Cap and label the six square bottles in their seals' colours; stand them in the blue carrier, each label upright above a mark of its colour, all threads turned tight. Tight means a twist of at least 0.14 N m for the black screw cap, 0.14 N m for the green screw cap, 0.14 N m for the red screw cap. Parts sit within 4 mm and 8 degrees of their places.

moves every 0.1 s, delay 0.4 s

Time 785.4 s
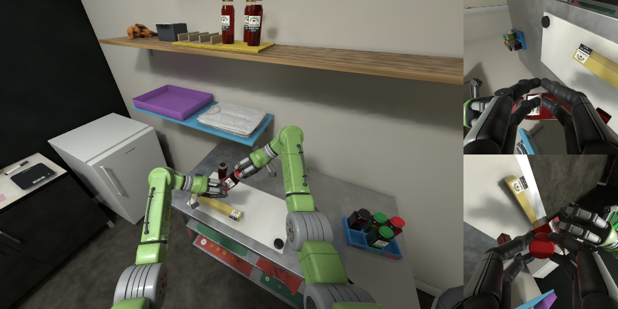C540 R508633378435576502438448441021t519483646i518520646m482521646r482482646e547610303 L489645363586548515449581531000t519506646i518493646m482494647r482507646e443628277

Ri501478491m501476490r501521491 L507496503480482515500
Ri501478491m501476490r501521491 L506495503482483514500
Ri501478491m501476490r501521491 L504497502489489509500
Ri501478491m501476490r501521491
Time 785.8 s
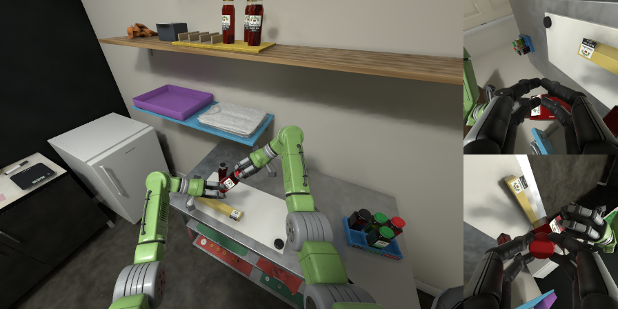C540 R508633378435576502438448441021t519483646i518520646m482521646r482482646e548610302 L489645362589543513456581539000t519506646i518493646m482494646r482507646e443628277

R500499499i501478491m501476490r501521491
Ri501478491m501476490r501521491
Ri501478491m501476490r501521491
Ri501478491m501476490r501521492
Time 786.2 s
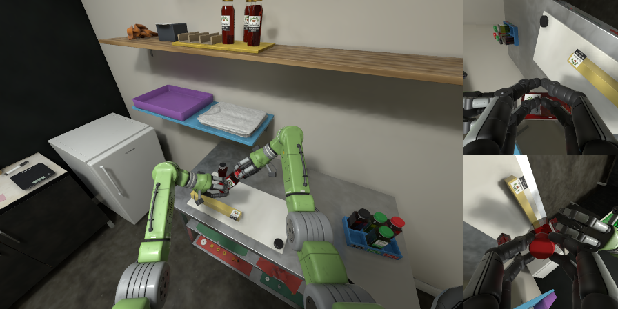C540 R508633378435576502438448441021t519483646i518520646m482521646r482482646e547610303 L490645364576562519436576507000t519506646i518493646m482494646r482507646e446625277

Ri501478491m501476490r501521492 L501499497
Ri501478491m501476490r501521491 L501499497
Ri501478491m501476490r501521491
Ri501478491m501476490r501521491
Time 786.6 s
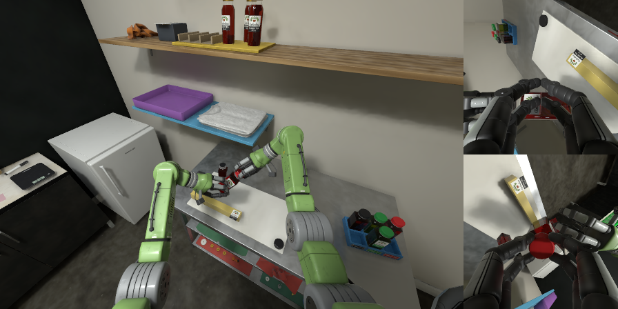C540 R508633378435576502438448441021t519483646i518520646m482521646r482482646e548610303 L490645364576562519436576507000t519506646i518493646m482494646r482507646e446625277

Ri501478491m501476490r501521491
Ri501478491m501476490r501521491
Ri501478491m501476490r501521491 L501498498497498502500
Ri501478491m501476490r501521491 L503497499492494505500
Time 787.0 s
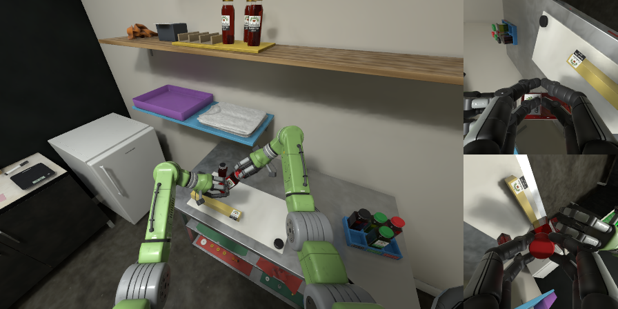C540 R508633378435576502438448441021t519483646i518520646m482521646r482482646e547610303 L490645364576562519435576507000t519506646i518493646m482494646r482507646e446625276

Ri501478491m501476490r501521491 L504496500489490508500
Ri501478491m501476490r501521491 L505496501488489509500
Ri501478491m501476490r501521491 L505497502490490508500
Ri501478491m501476490r501521492 L504498503493493506500
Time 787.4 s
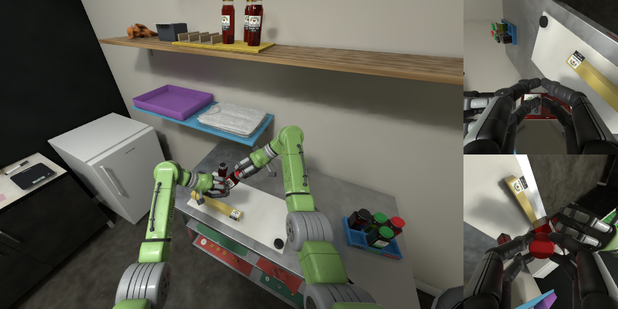C540 R508633378435576502438448441021t519483646i518520646m482521646r482482646e548610303 L491644363573566519433574500000t519506646i518493646m482494646r482507646e447624277

Ri501478491m501476490r501521492 L503500504495495504500
Ri501478491m501476490r501521492 L502501504495496503500
Ri501478491m501476490r501521492 L501500503496497503500
Ri501477490m501476489r501520492
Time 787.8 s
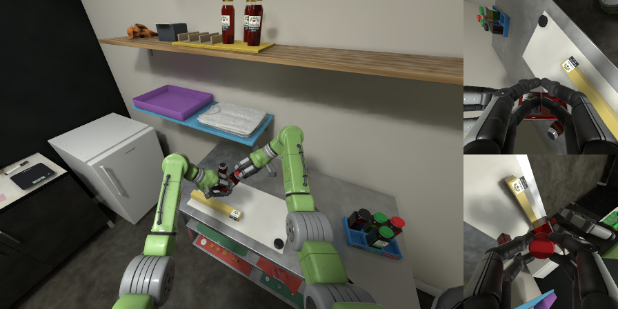C540 R508633378435576502438448441021t519483646i518520646m482521646r482482646e547610303 L492644365563575518427566482000t519506646i518493646m482494646r482507646e449620279

Ri501477490m501476489r501520492
Ri501477490m501476489r501520492 L500500499
Ri501477490m501476489r502520492
Ri501477490m501476489r502520492 Lt500502500i500498500m500501499r500504499
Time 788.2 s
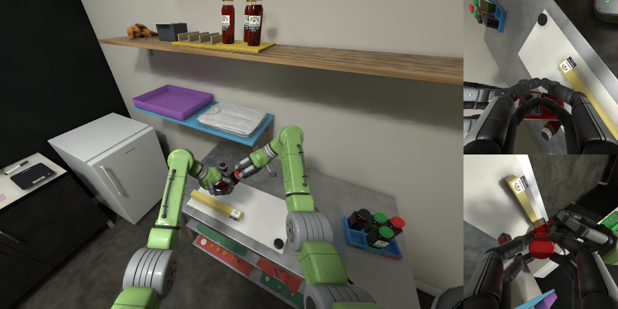C540 R508633378435576503437449441021t519483646i518520646m482521646r482482646e547610303 L493644366559579516425561474000t519506646i518493646m482495646r482507646e450618282

Ri501477490m501476489r502520492 Lt500501500i500499500
Ri502477490m501476489r502520493 Lr500504499
Ri502477490m501476489r502520493 L500500499r500504499
Ri502477490m501476489r502520493 Lr500504499
Ri502477490m501476489r502520492 Lt500499500r500504499
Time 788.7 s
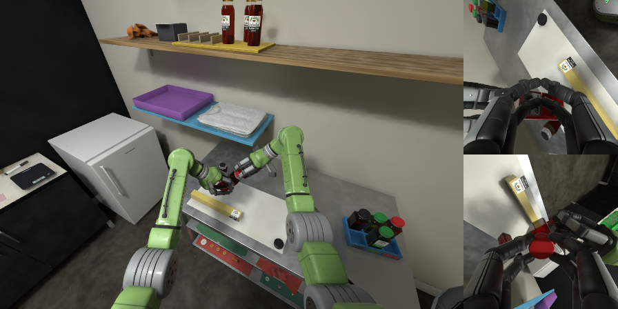C540 R508633378435576503437449441021t519483645i518520646m482521646r482482645e547610303 L493644366559579516425561474000t519507646i518493646m482495646r482508646e451618282

Ri502477490m501476489r502521492 Li500501500m500498501r500505500
Ri502477490m501476489r502521492
Ri502477490m502476489r502520492
Ri502477490m502476489r502520492
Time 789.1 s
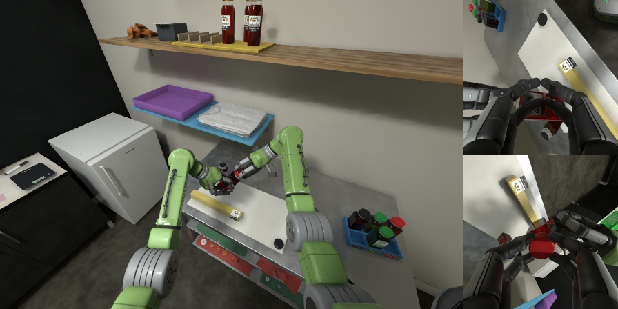C540 R508633378435576503437449441021t519483646i518520646m482521646r482482646e547610303 L493644366559579516425561474000t519507646i518492646m482497644r482513645e451618282

Ri502477490m502476489r502520492
Ri502477490m502476489r502520493 Lr500510502
Ri502477490m502476489r502520493
Ri502477490m502476489r502520493 Lr500510502
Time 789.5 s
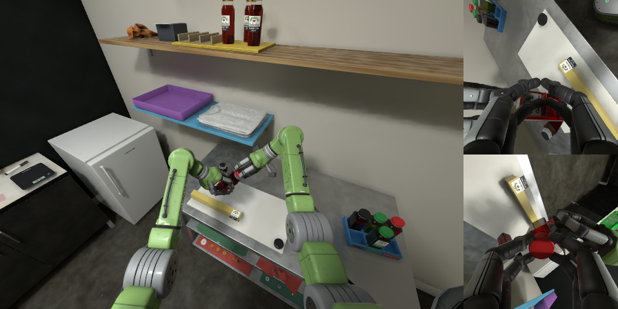C540 R508633378435576503438449441021t519483646i518520646m482521646r482482646e547610303 L493644366559579516425561474000t519507646i518492647m482498644r482516645e451618282

Ri502477490m502476489r502520492 Lr500510502
Ri502477490m502476489r502521492 Lr500510502
Ri502477490m502476489r502520492 Lm500498501r500507500
Ri502477490m502476489r502520493 Lr500506499
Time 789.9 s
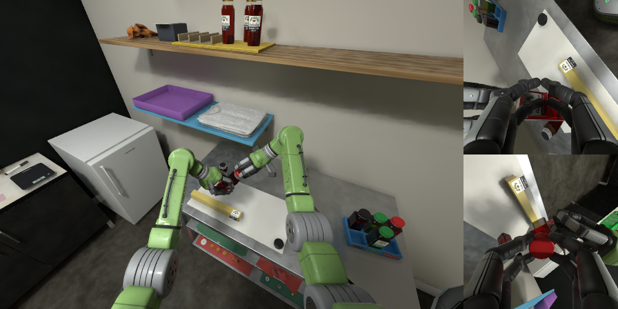C540 R508633378435576503438449441021t519483646i518520646m482521646r482482646e547610303 L493644366559579516425561474000t519507646i518492647m482498644r482520646e451618282

Ri502477490m502476489r502520493 L498499496t500509500i500492500m500485503r500486499
Ri502477490m502475489r502520493 L496497491t500515500i500487500m500476503r500490500
Ri502477490m502476489r502520492 L494493486t500518500i500482500m500468502r500497500
Ri502477490m502476489r502521492 L492490485502502500500t500518500i500481500m500466499r500510500
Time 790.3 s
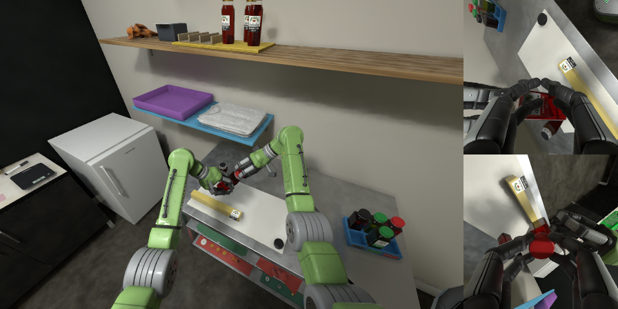C540 R508633378435576503437449441021t519483645i518520646m482521646r482482646e547610303 L493644366559579516425561474000t519507646i518492647m482497644r482530647e451618282

R500498498503497501500i502477490m502476489r502521492 L491490489507509501500t500517500i500481500r500515500
R500498499508491501500i502477490m502476489r502521492 L492491498518522502500t500516500i500483500m500489500r500516500
R500499499513486501500i502477490m502476489r502521492 L493493507526533503500t500510500m500499501
R500499499516482501500i502477490m502476489r502521492 L495495512530537503500
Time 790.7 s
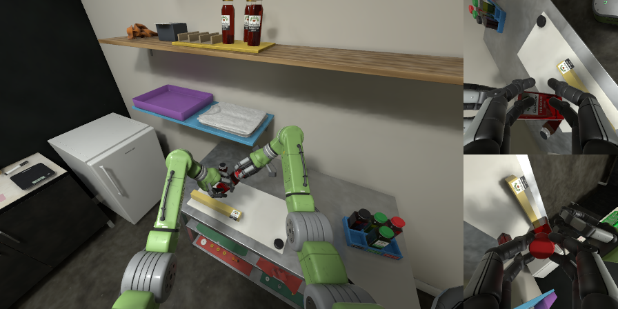C540 R508633378435576502438448441021t519483646i518520646m482521646r482482646e547610303 L491643363559579517425561474030t519524647i518478647m482472647r482524647e450618278

R501499499518481501500i502477490m502476489r502521492 L496496513531537503500
R501499499519481501500i502477490m502476489r502521491 L496496512533536504500
R500498498518482501500i502478490m502476489r502521491 L496496511534535504500
R500498498517483500500i502478491m502476490r502521492 L497495511534535504500
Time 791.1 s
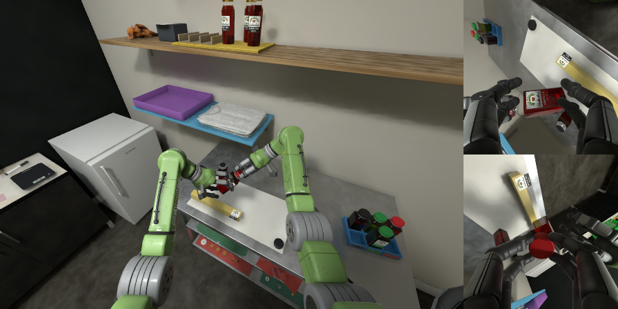C540 R508633378434575503445455430021t519483646i518520646m482521646r482482646e548611303 L488640363561577517421561510065t519541647i518460647m482456646r482540647e448619280

R500498498513487500500i502478491m502476489r502521492 L498497512535534504500
R500499498506493501500i502478491m502476489r502521492 L501500513535532504500
Ri502478491m502476489r502521491 L507506512529526504500
Rt499515494i502478491m502476489r502521491 L514512510517515503500
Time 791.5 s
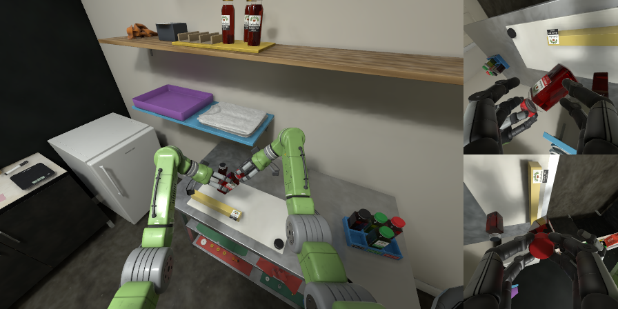C540 R508633378433574504471479407021t519483646i518520646m482521646r482482646e548614302 L487638369568571518445533577068t519542647i518458647m482458647r482542647e446621286

R500498499500500500500i502478491m502476489r502521491 L518516506507506501500
Ri502478491m502476489r502521491 L518516503
Ri502478491m502476489r502521491 L513511501
Ri502478491m502476489r502521491 L506505500
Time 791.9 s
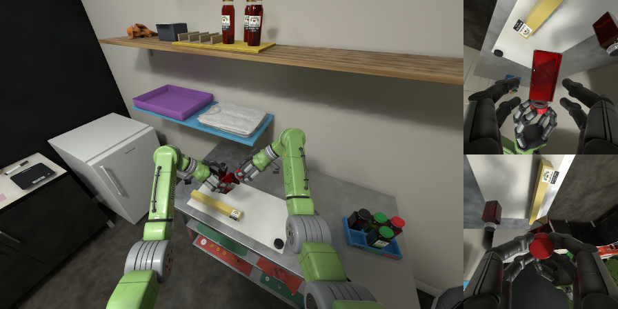C540 R508633378432573504480487403021t519483646i518520646m482521646r482482646e548614303 L489639375572567519483491598068t519542647i518458647m482458647r482542647e446623290

R500498498i502478491m502476489r502521491 L501501499
Ri502478491m502476489r502521491
Ri502478491m502476489r502522491
Ri502478491m502476489r502522491
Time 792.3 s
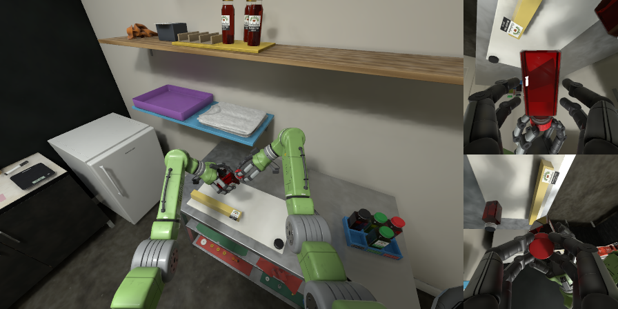C540 R508633378432574504480487403021t519483646i518520646m482521646r482482646e548614303 L495645377572567518486488598068t519542647i518458647m482458647r482542647e448625290

Rt499520491i502472487m502471485r502527487 Lt500495500i500505500m500505500r500495500
Rt499521490i502471486m502469484r502529486
Ri502471486m502469484r502529486 Lt500495500i500505500m500505500r500495500
Ri502471486m502469485r502529486 Lt500495500i500505500m500505500r500495500
Ri502471486m502469484r502529486 Lt500495500i500505500m500505500r500495500
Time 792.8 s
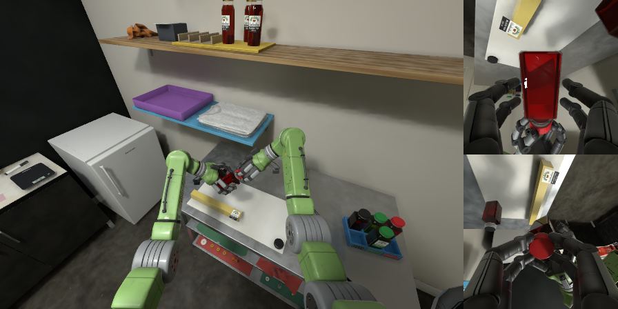C540 R508633378432574504480487403021t519483646i518520646m482520645r482482646e548614303 L495645377572567519485488598066t519541647i518459647m482459647r482541647e448625290

Ri502471486m502469484r502529486 Lt500495500i500505500m500505500r500495500
Ri502471487m502469485r502529486 Lt500495500i500505500m500505500r500495500
Ri502471487m502469485r502529486 Lt500499500i500501500m500505500r500499500
Ri502471487m502469485r502529486 Lt500496499i500505499m500505499r500494499
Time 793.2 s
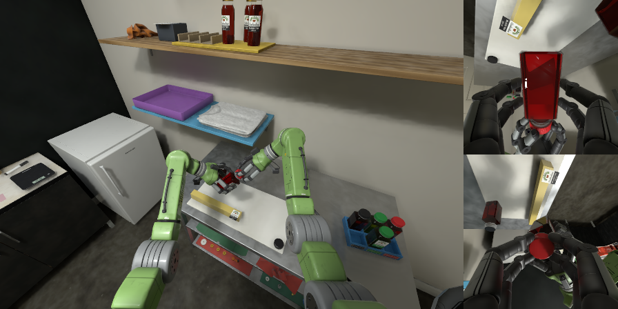C540 R508633378432574504480487403021t519483646i518520646m482520645r482482646e548614303 L495645377572567519485488598054t519535647i518464647m482464647r482536647e448625290

Ri502471487m502469485r502529486 Lt500487497i500519496m500518496r500481495
Ri502471487m502469485r502529486 Lt500478493i500531490m500529490r500469489
Ri502471487m502469485r502529486 Lt500476492i500534488m500533488r500465487
R500499498496505500500i502471487m502469485r502529486 Lr500466488
R500499498487515500500i502471487m502469485r502529486
R500499499477525500500i502471487m502469485r502529486
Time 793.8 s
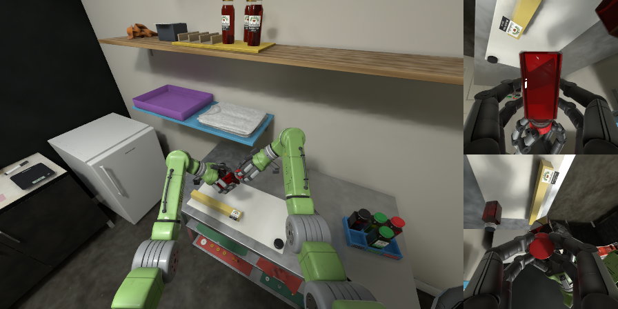C540 R508633378432574504480487403021t519484646i518520646m482520645r482482646e548614303 L495645377572567519485488598047t519531647i518468647m482469647r482532647e448625290

R500498499470533500500i502471487m502469485r502529486e499495504 Lr500467488e500498502
R500498499466537500500i502471487m502469485r502529486
R500499498464539500500i502471487m502469485r502529486
R500499498464539500500i502471487m502469485r502529486
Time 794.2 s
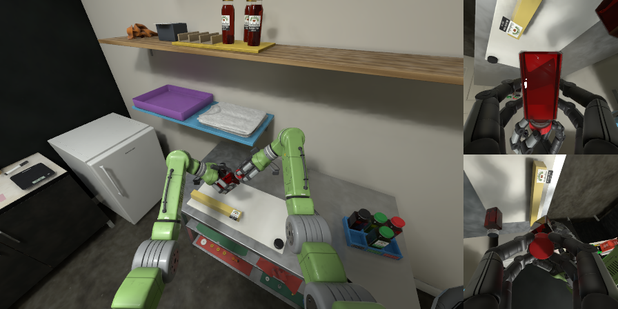C540 R508633378433574504467475409021t519484645i518520646m482520645r482482646e548614302 L495645377572567519485488598046t519530646i518468646m482469646r482531646e448625290

R500499498464539500500i502471487m502469485r502529486
R500498499464539500500i502471487m502469485r502529486
R500498499464540500500i502471487m502469485r502529486
R500498499464540500500i502471487m502469485r502529486
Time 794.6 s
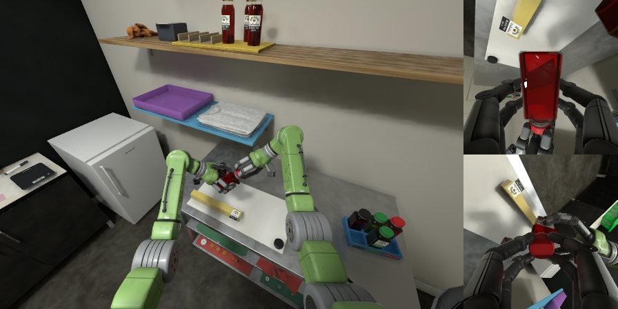C540 R508633378435576501427439468020t519484645i518520646m482520645r482482646e547609303 L495645377572567519485488598046t519530646i518468646m482469646r482531646e448624290

R500499499464539499500i502471487m502469485r502529486e500486503
R500499499464539500500i502471486m502469484r502529486
R500499499464539500500i502471486m502469484r502528486
R501499498464540500500i502471486m502469484r502528486
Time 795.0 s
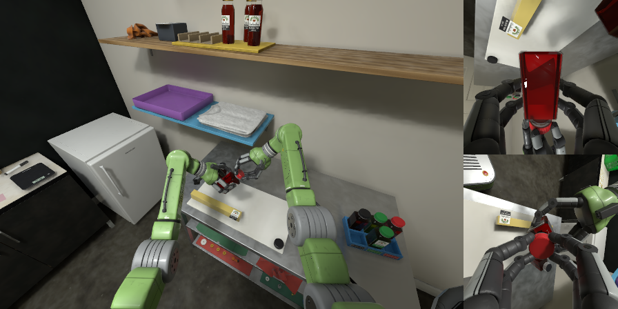C540 R508633378436577498428440535020t519484645i518520646m482520645r482482646e547604303 L495645377572567519485488598046t519530646i518468646m482469646r482531646e448624290

R501498499465540499500i502471487m502469485r502528487e501490502
R500499499465540499500i502471486m502469484r502527487e502498502
R500499499464539500500i502471486m502469484r502527487e502501501
R500499498464539500500i502471486m502469484r502527487e502503501
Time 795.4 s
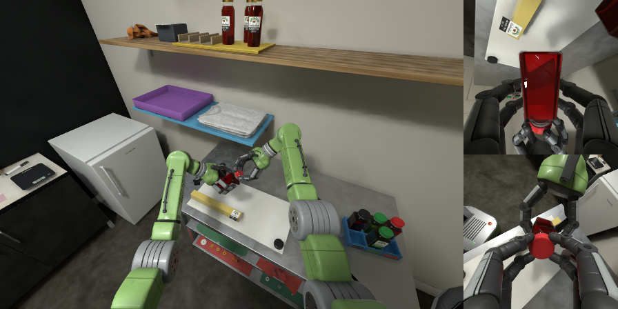C540 R508634377434575494464476590020t519484645i518520646m482520645r482483646e547598304 L495646377572567519485488598046t519530646i518468646m482469646r482531646e448625290

R501499499465539499500i502471486m502469484r502527487e502503500
R500499499467537499500i502471487m502469485r502527487e501503499
R500498499471532500500i502471487m502469485r502527487e501502498
R500499498475528500500i502471487m502469485r502527487e501503498
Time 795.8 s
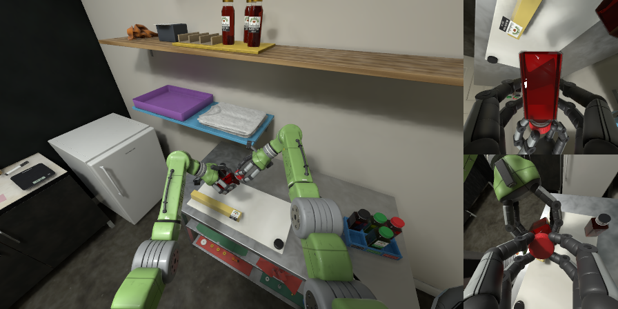C540 R508634377431572493519527595020t519484645i518520646m482520645r482483646e548596304 L495646377572567519485488598046t519530646i518468646m482469646r482531646e448625290

R500499498477526500500i502471486m502469484r502527487
R500499499478524500500i502471486m502469484r502527487e500503499 Le500498502
R500499499480522500500i502471486m502469484r502527487
R500499498484517500500i502471487m502469485r502527487
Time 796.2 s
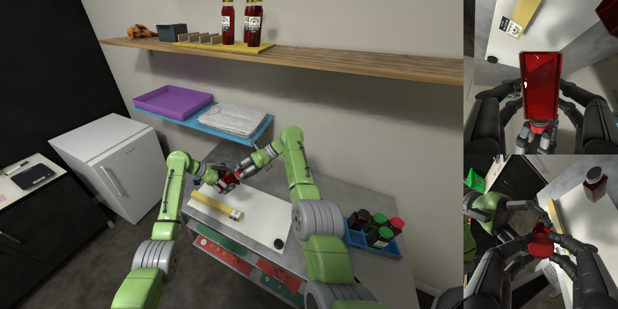C540 R508634378429570496560564549020t519484645i518520646m482521645r482483646e549598303 L495646377572567519485488598046t519530646i518468646m482469646r482531646e448625290

R501498498491510500500i502471486m502469484r502527487
Ri502471486m502469484r502527487
Ri502471486m502469484r502527487
Ri502472486m502469484r502527487
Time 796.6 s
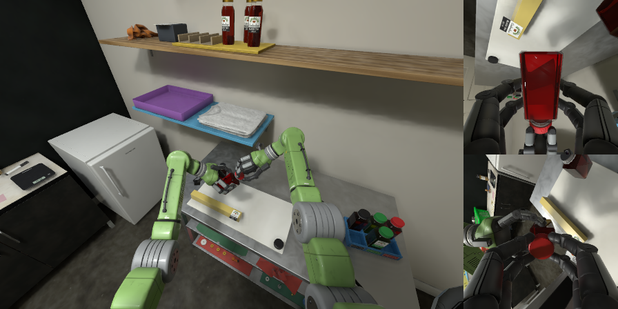C540 R507634378428570497569571513020t519483645i518520646m482521645r482483646e549598302 L495646377572567518486489598046t519531646i518469646m482469646r482531646e448624290

Ri502471486m502469484r502527487 Lt500486497i500518496m500518496r500480495
Ri502471486m502469484r502527487 Lt500499500i500502500m500502500r500498500
Ri502471486m502469484r502527487 L499498499502498500500t500501500i500499500m500499500r500501500
R500499498i502471487m502469485r502527487 Lt500501499i500499500m500499500r500501499
Ri502471487m502469485r502527487 Lt500501499i500499500m500499500r500501499
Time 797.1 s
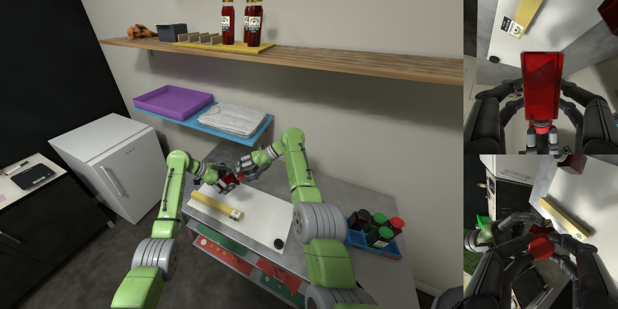C540 R508634378428569498569572507020t519483645i518519646m482521645r482483646e549597302 L495646377572567517487490599046t519531646i518469646m482470646r482532647e448624291

Ri502471487m502469485r502527487 Lt500502500i500498500m500498500r500502500
Ri502471487m502469485r502527487 Lt500506500i500493500m500493500r500506500
Ri502471487m502469485r502527487 Li500492501m500492501
Ri502471487m502469485r502527487 Li500495501m500495501
